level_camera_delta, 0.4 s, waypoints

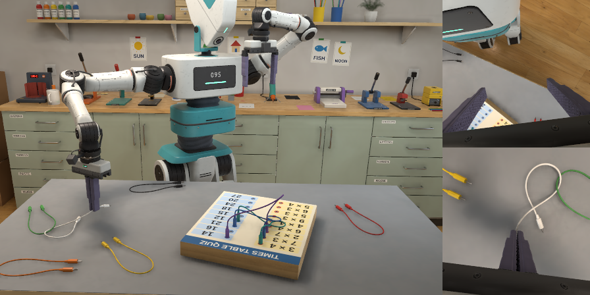R -418 604 1233, -1 100 0, -88 0 48, 2. L 156 247 1650, 0 100 0, 85 0 53, 128. Base. Camera 660, 0 30 95, 100 -1 0

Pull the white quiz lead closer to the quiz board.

R562533504500479499498 L500500500 B500500500
